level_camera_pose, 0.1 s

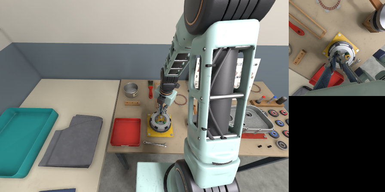R 104 632 403, 0 100 0, 81 0 -59, 9. Base. Camera 754, 0 77 63, 100 0 0
R526658351500600500581500441009 B500500500

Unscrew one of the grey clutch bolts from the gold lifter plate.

R525658351500600500599500484007
